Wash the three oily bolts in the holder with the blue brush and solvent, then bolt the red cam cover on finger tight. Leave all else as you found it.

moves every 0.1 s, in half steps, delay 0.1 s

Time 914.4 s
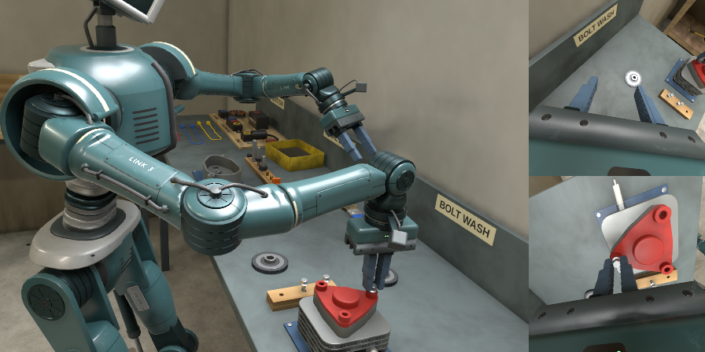C521 R554619430501600500403501475012e485572396 L564590517553571453434500425060e490568601

R497502505500612504500
R498502503501572503500
hold
hold
R498502503500500500500
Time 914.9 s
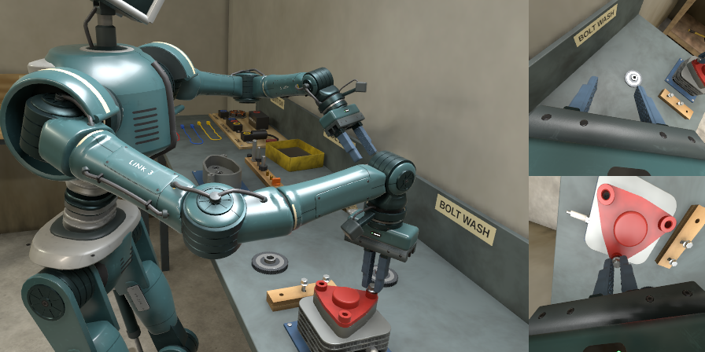C521 R554619430500600500419500559012e485574397 L564590517553571453434500425060e490568601

hold
hold
R500500500500500500500
hold
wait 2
R499500502502450501512
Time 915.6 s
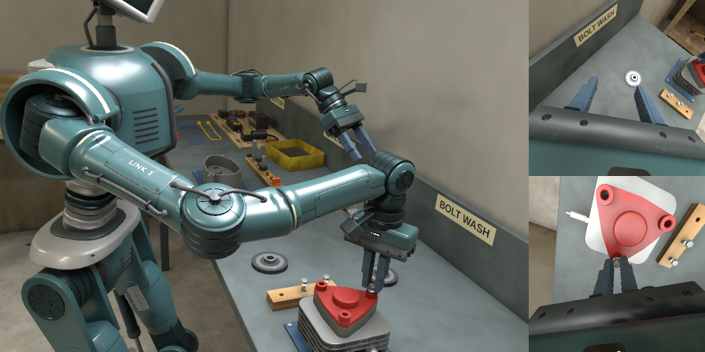C521 R554619430501600500420501560012e485574397 L564590517553571453434500425060e490568601

R498500503502400501500
R499500502501380498500
R502500501501380498500
R500500500501380498500
R500500500501380498500
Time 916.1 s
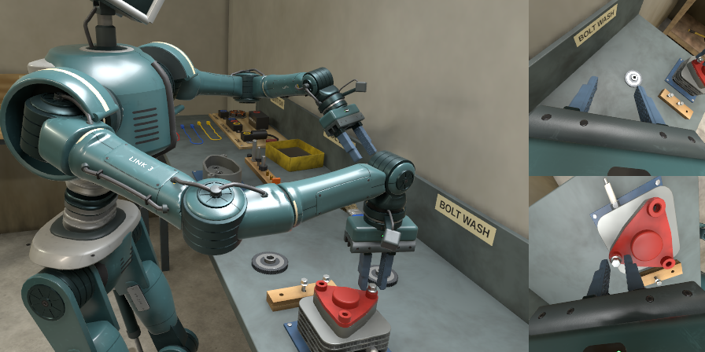C521 R553619430500600500403500475024e486572396 L563590517553571453434500425060e490568601

R500500500501380498500
R500500500500378500500
R500500500500378500500
R500498500503378499500
R500498500503380499500
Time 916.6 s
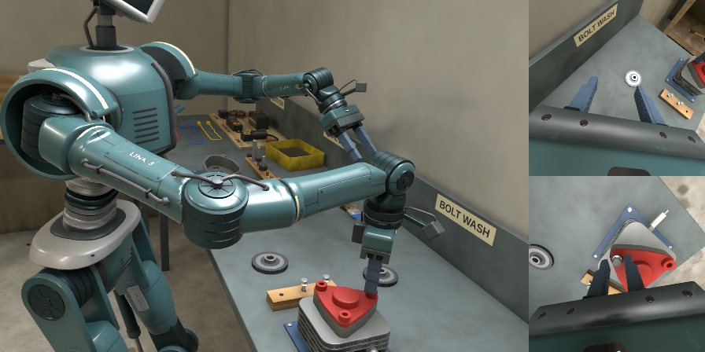C521 R553619430500600500467500406024e486569395 L564590517553571453434500425060e490568601

R500500500501380498500
R502502501501380498500
R500500500501378498500
R500498500501378498500
R500500500501380498500
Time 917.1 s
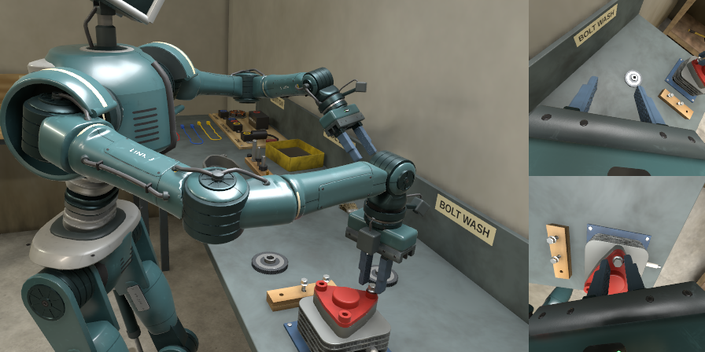C521 R553619430500600500575500434024e486567395 L564590517553571453434500425060e490568601

R500500500501378498500
R500500500501380498500
R500500500500378500500
R500500500500378500500
R500500500501378498500
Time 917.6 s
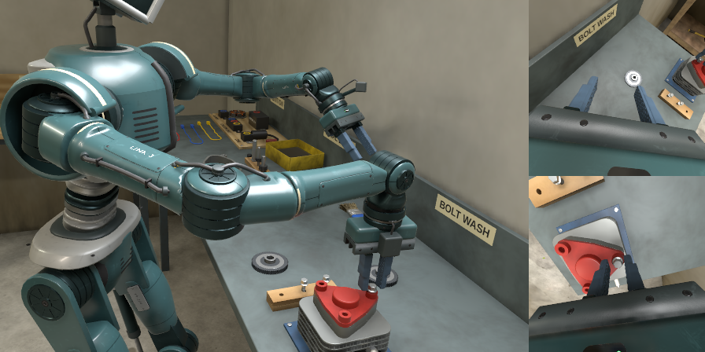C521 R553619430500600500593500537024e486565394 L564590517553571453434500425060e490568601

R500500500503380499500
R500500500503380499500
R500500500500386500500
R500500500500426500500
R500500500
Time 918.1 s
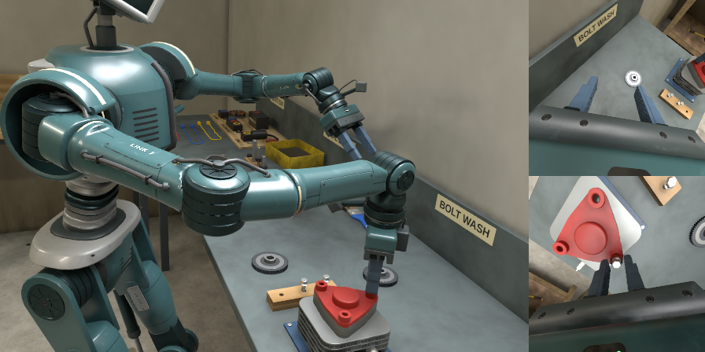C521 R553619430500600500516500599024e486564394 L564590517553571453434500425060e490568601

R500500500500496500500
hold
R500500500500500500476
hold
hold
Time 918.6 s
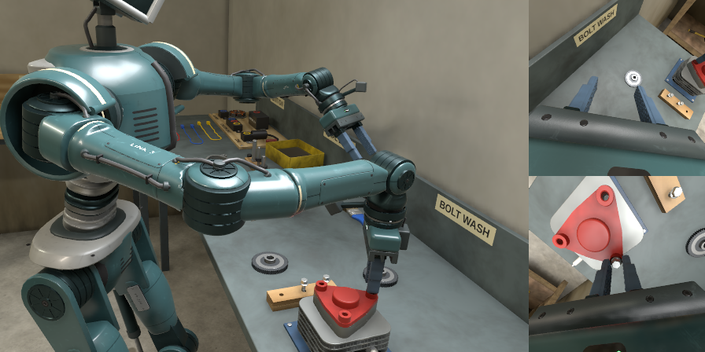C521 R553619430500600500510500599015e486564394 L564590517553571453434500425060e490568601

hold
R499500502500508500500
R499500502500548500500
R499500502500594500500
R499500502499616502500
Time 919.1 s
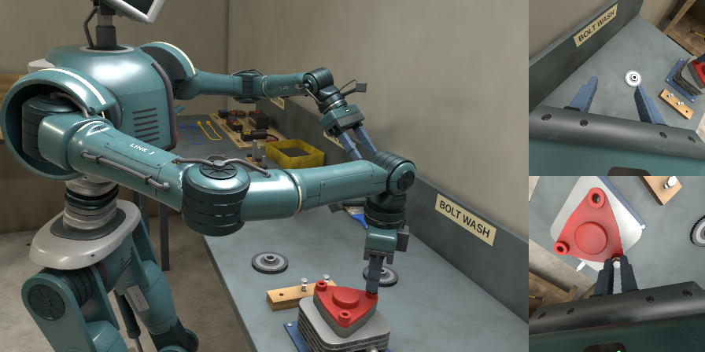C521 R553619430500600500533500594012e486564394 L564590517553571453434500425060e490568601

R499500502499620502500
R499500502499622502500
R500500500499616502500
R498500499499588502500
R497500501499560502500
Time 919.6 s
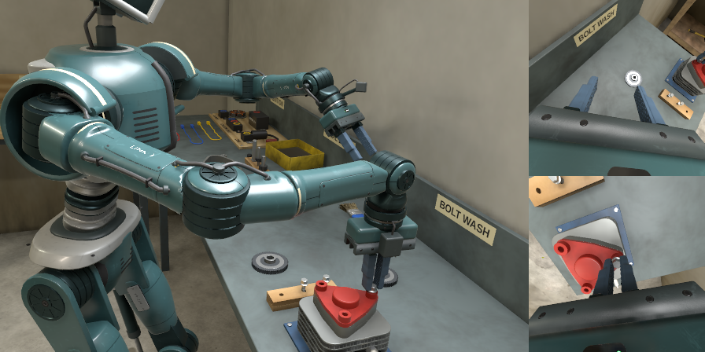C521 R554619430500600500598500519012e486565394 L564590517553571453434500425060e490568601

R497500501499544502500
R497500501500540500500
R497500501500540500500
R497500501499546502500
R496500500501572503500
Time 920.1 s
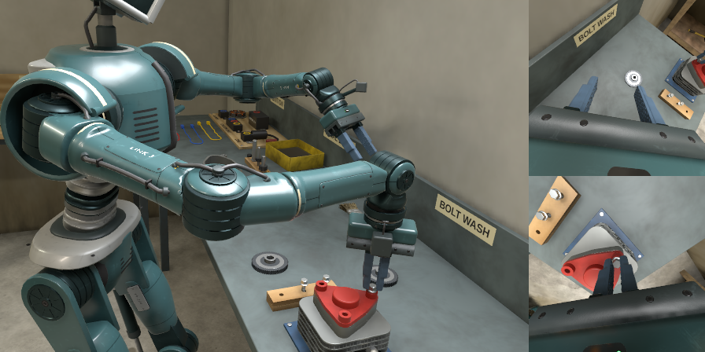C521 R554619430501600500598499478012e486565394 L564590517553571453434500425060e490568601

R496500500501600503500e499514502
R496500500501616503500
R496500500498622503500
R494500501498622503500
R494500501501616503500
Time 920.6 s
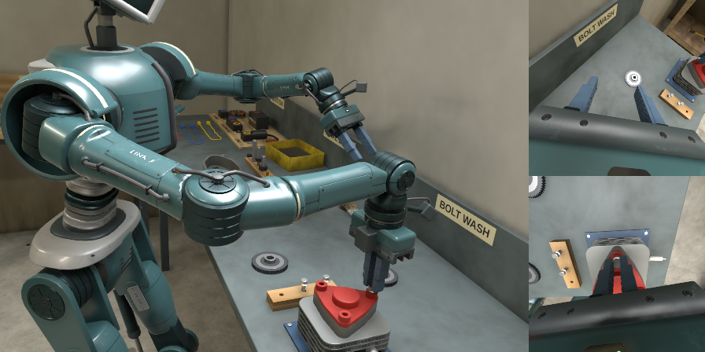C521 R554619430501600500539499408012e486568395 L564590517553571453434500425060e490568601

R494500501501588503500
R494500501501558503500
R494500501501544503500
R493500503501540503500
R493500503501540503500
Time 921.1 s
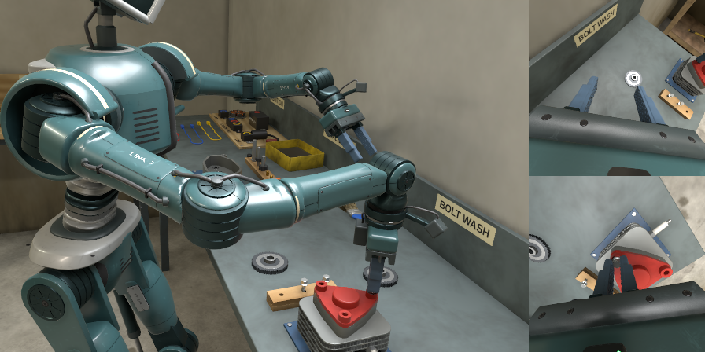C521 R554619430501600500475500403012e486569395 L564590517553571453434500425060e490568601

R493500503501544503500
R493500503500570504500
R493500503500600504500
R495500504500616504500
R495502504499616502500
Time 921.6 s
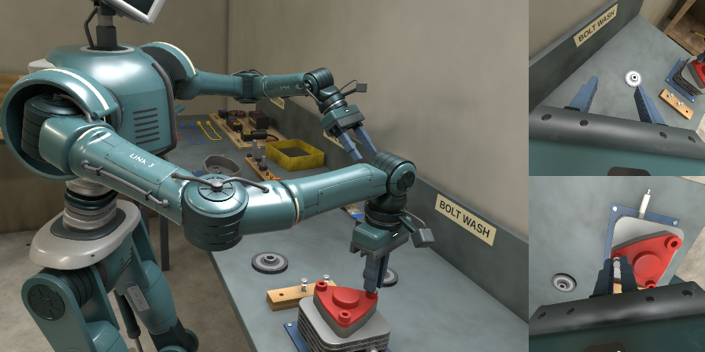C521 R554619430501600500429500430012e486570395 L564590517553571453434500425060e490568601

R495502504499588502500
R495502504501560503500
R495502504501544503500
R495502504501540503500
R497502505501538503500
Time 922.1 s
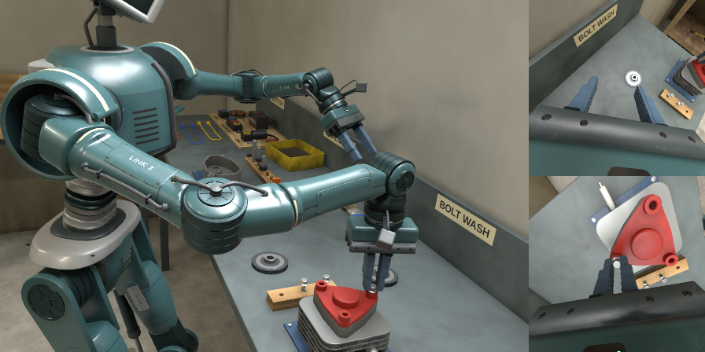C521 R554620430501600500400501499012e486571396 L564590517553571453434500425060e490568601

R497502505501544503500
R497502505501572503500e498514506
R497502505499594502500
R498502503500568500500
R498502503502526501500
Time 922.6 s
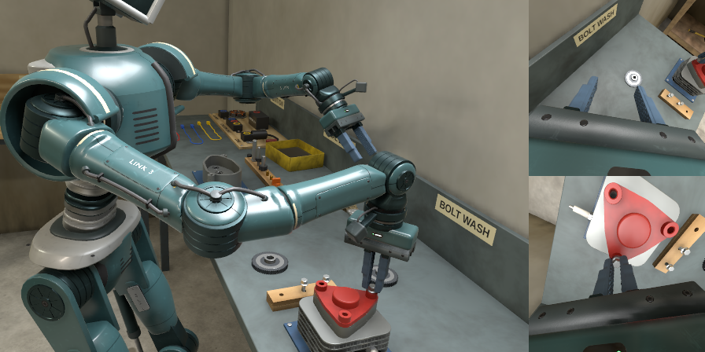C521 R554619430500600499417501556012e486573397 L564590517553571453434500425060e490568601

hold
hold
R500500500500500500500
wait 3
R499500502502450501512
R498500503502402501500
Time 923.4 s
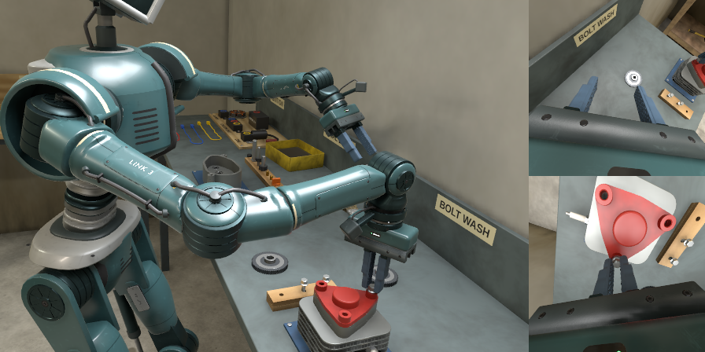C521 R554620430500600500419501558012e485574397 L564590517553571453434500425060e490568601

R498500503501378498500
R500500500501378498500
R500500500501378498500
R500500500501380498500
R500500500501380498500
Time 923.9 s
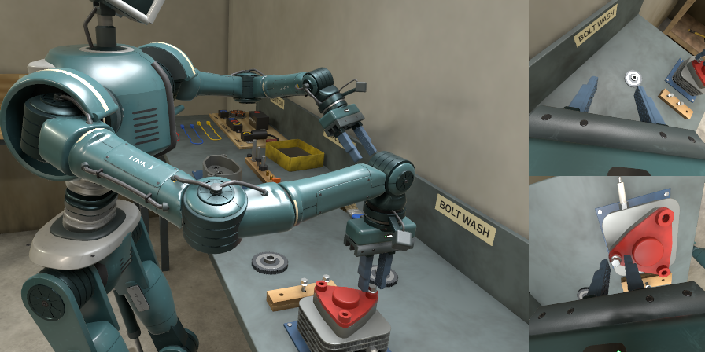C521 R553620430500600500410500457024e486571396 L564590517553571453434500425060e490568601

R500500500501378498500
R500500500502380501500
R500500500500378500500
R500500500501378498500
R500500500501378498500
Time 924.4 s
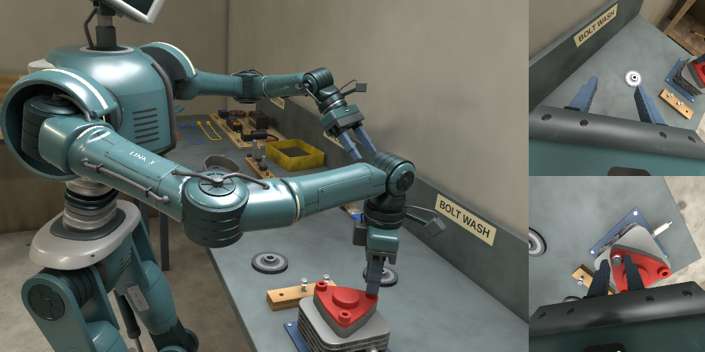C521 R553620430500600500497500400024e486569395 L564590517553571453434500425060e490568601

R500500500501380498500
R500498500503378499500
R500498500503378499500
R501500498501380498500
R500502500501378498500
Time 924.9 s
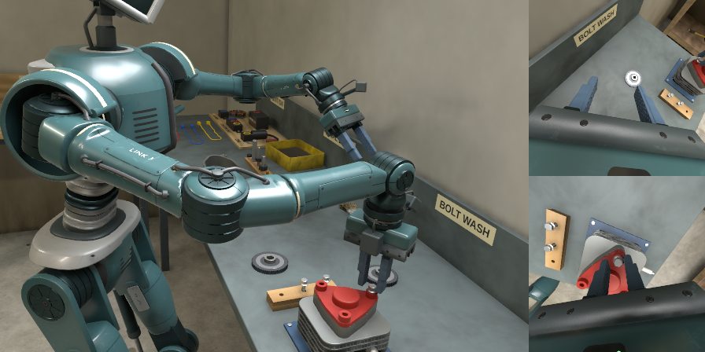C521 R553619430500600500587500451024e486566395 L564590517553571453434500425060e490568601

R500500500501380498500
R500500500501380498500
R500500500501378498500
R500500500500378500500
R500498500500380500500
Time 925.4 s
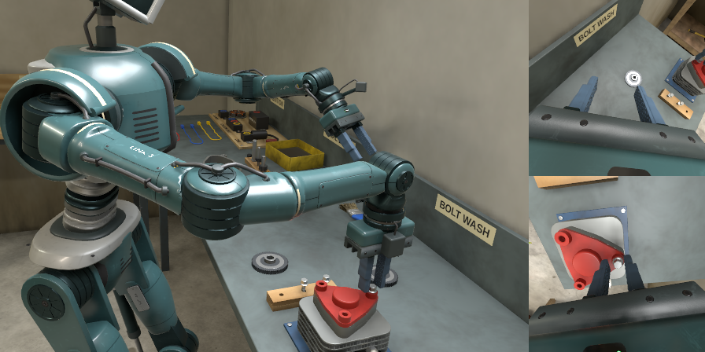C521 R553620430500600500583500555024e486565394 L564590517553571453434500425060e490568601

R500500500501380498500
R500500500501384498500
R500500500500426500500
R500500500
R500500500500496500500
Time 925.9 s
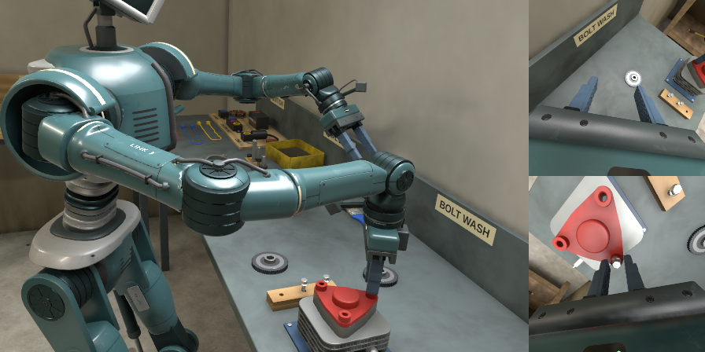C521 R553620430500600500512500599024e486564394 L564590517553571453434500425060e490568601

hold
R500500500500500500476
hold
hold
hold
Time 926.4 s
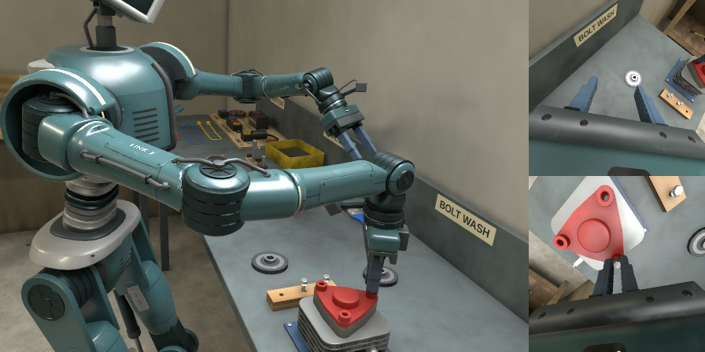C521 R553620430500600500512500599012e486564394 L564590517553571453434500425060e491568601

R499500502500508500500
R499500502500548500500
R499500502500592500500
R500500500499616502500
R500500500499622502500
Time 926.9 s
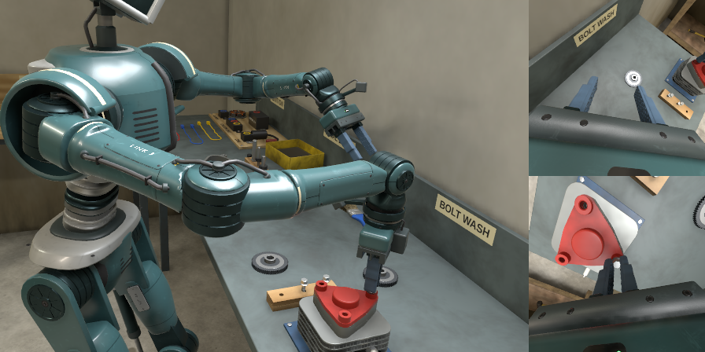C521 R553620430500600500552500585012e486564394 L564590517553571453434500425060e491568601

R500500500499622502500
R498500499499616502500
R498500499499588502500
R497500498499560502500
R497500498499544502500
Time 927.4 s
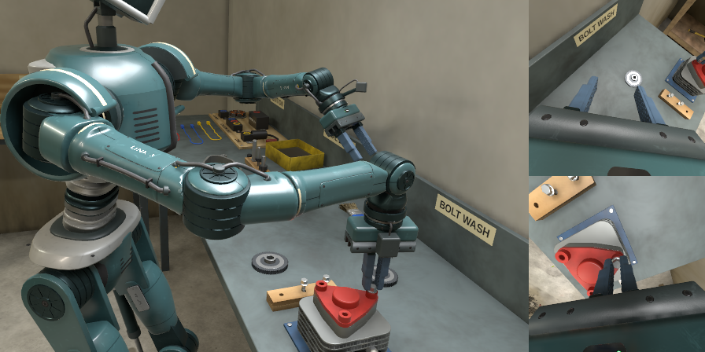C521 R554620430500600500600500508012e486565394 L564590517553571453434500425060e490568601

R497500498499542502500
R497500498499540502500
R497500498499544502500
R497500498499572502500
R494500498499602502500
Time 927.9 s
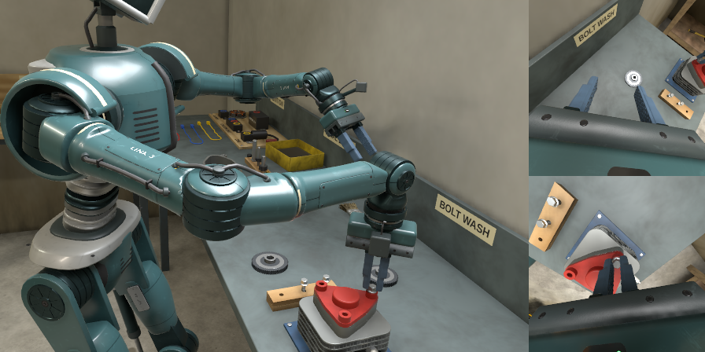C521 R554620430501600500595499468012e486565394 L564590517553571453434500425060e490568601

R494500498498618503500e498516503
R494500498500620504500
R494500498500620504500
R493500500500620504500
R493502500500622504500
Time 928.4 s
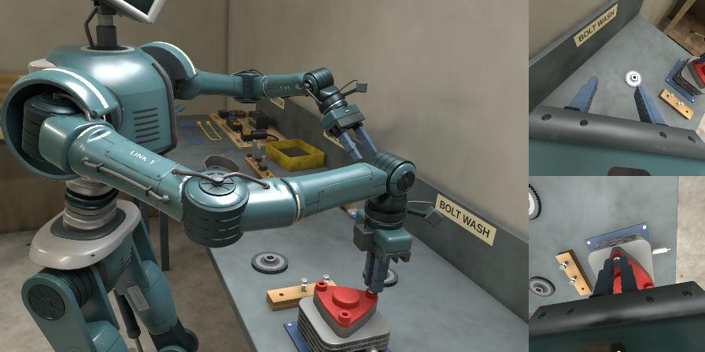C521 R554620430501600500530500405012e486568395 L564590517553571453434500425060e490568601

R492502502500622504500
R492502502498620503500
R492502502498620503500
R493502503500620504500
R493502503501620503500
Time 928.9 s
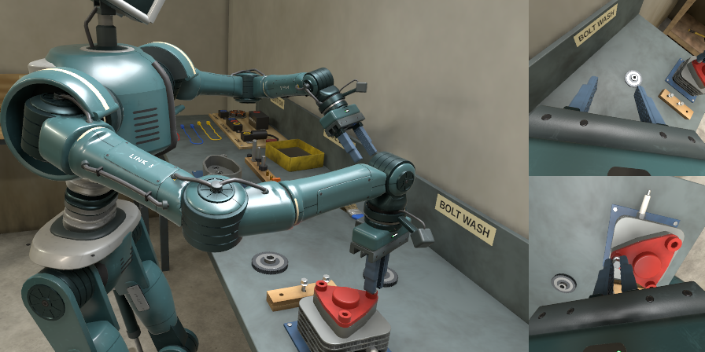C521 R554620430501600500429501430012e486570395 L564590517553571453434500425060e490568601

R493502503501620503500
R500500500500490500500
hold
hold
hold
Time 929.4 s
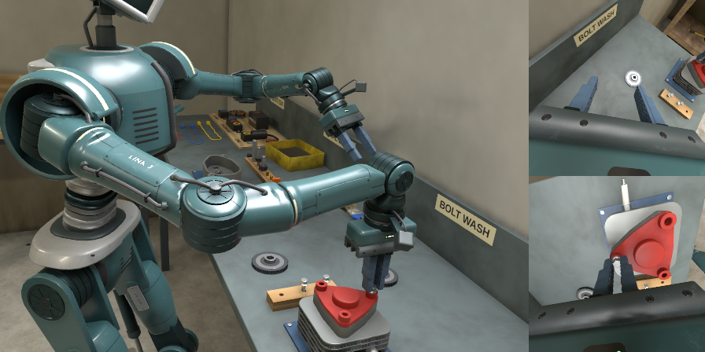C521 R554620430501600500408501462012e485571396 L563590517553571453434500425060e490568601

hold
R500500500500514500500
R500500500500526500500
R500500500500522500500
hold
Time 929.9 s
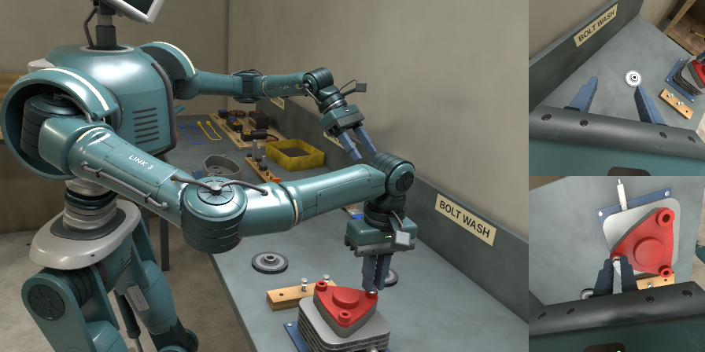C521 R554620430501600500405501469013e485571396 L564590517553571453434500425060e490568601

hold
R500500500500502500515
hold
hold
hold
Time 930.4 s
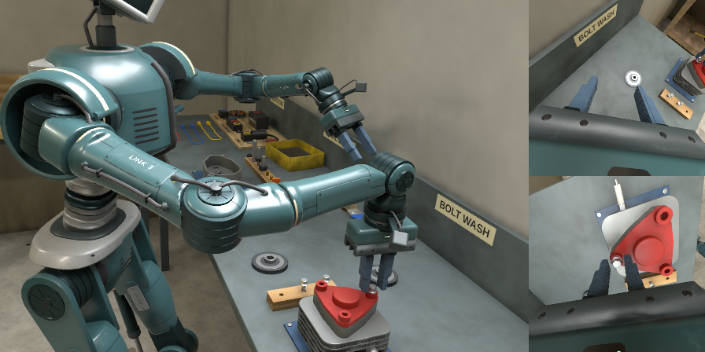C521 R554620430501600500404501473027e485571396 L564590517553571453434500425060e490568601

R500496500500498500500
R501482503500494500500
R502466508500486500500
R509458527500462500500
R514458545500438500500
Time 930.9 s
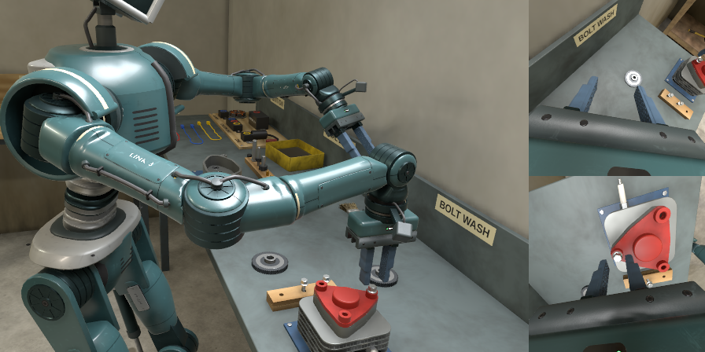C521 R554615431501600500406501466028e486569396 L564590517553571453434501425060e490568601

R517464559500420500500
R517470563500410500500
R509480563500404500500
R502488560501402498500
R489500555503402499500
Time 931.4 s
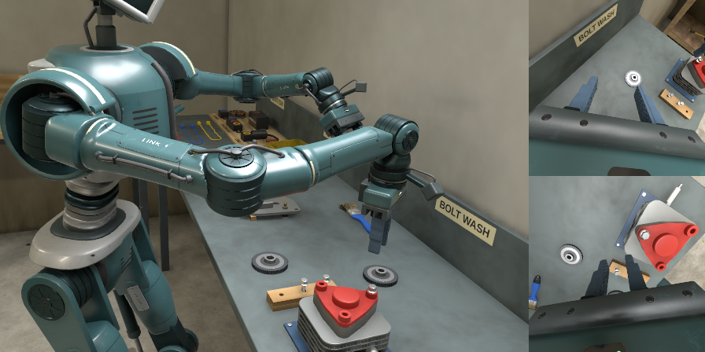C521 R557607446500600499456500410028e492563407 L564590517553571453434500425060e490568601

R476510549502402501500
R467522541500402500500
R462528533501404498500
R459532523500404500500
R457536522502402501500
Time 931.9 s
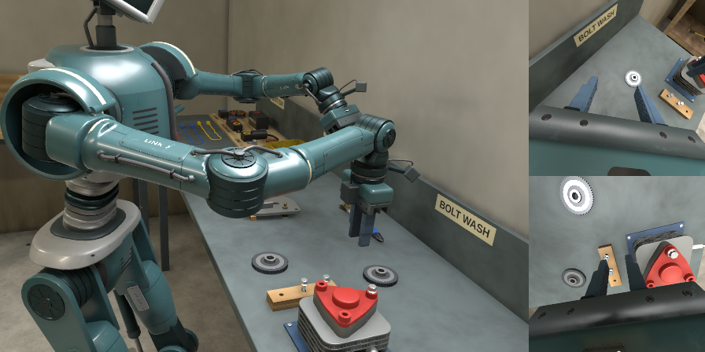C521 R550612457501600500542499409028e492564409 L564590517553571453434500425060e490568601

R459546519502402501500
R462554518502404501500
R470560514502412501500
R477562509500422500500
R487556506501444498500
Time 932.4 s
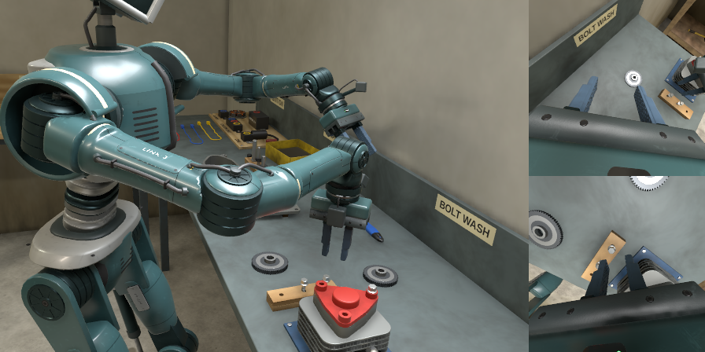C521 R541625462500600500596500471028e490570405 L564590517553571453434500425060e490568601

R493542503503464499500
R498522499502484501500
hold
R502500501
hold
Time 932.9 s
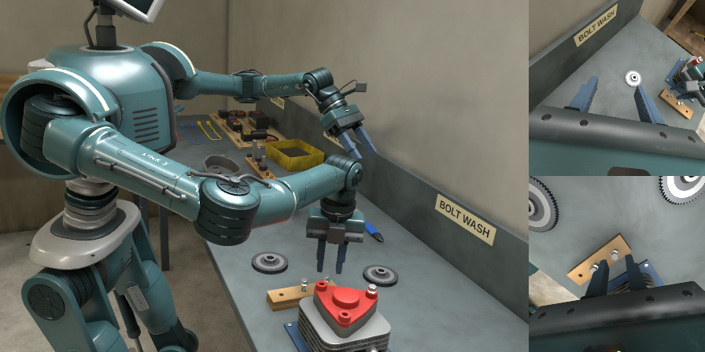C521 R539632462500600500600500493028e489573405 L564590517553571453434500425060e490568601

R499502502
R496512502498502499500
R493522503498504499500
R495528504
R497528501
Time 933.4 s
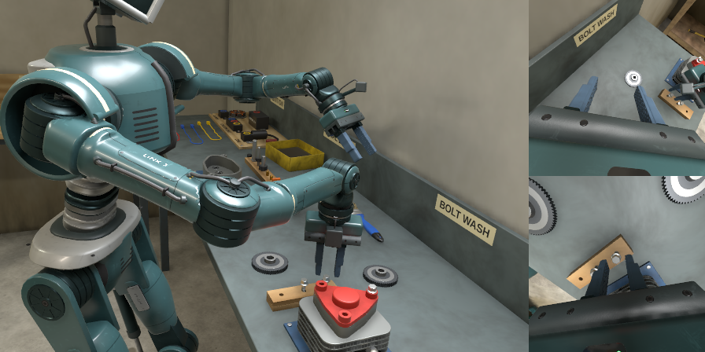C521 R539635463500600499600500491028e489574406 L564590517553571453434500425060e490568601

R500518500
hold
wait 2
R500500500500502500487
hold
hold
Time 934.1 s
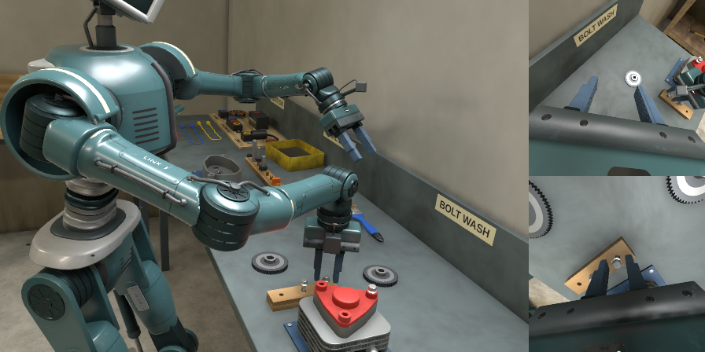C521 R538638463500600500600500490027e489576406 L564590517553571453434500425060e490568601

hold
hold
R500504500
R500506500
hold
